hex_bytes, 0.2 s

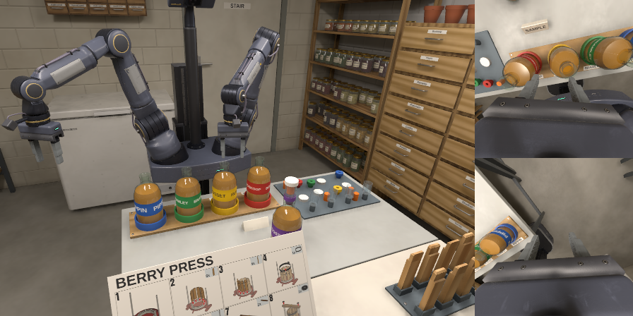R -596 416 835, 0 100 0, -99 0 16, 60. L -10 465 993, 0 100 -6, -100 0 -6, 60. Base. Camera 1447, 1 43 90, 100 -2 0

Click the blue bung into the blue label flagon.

7FA7FB7FC80080080073A71E5C07A68067F373374B800800800
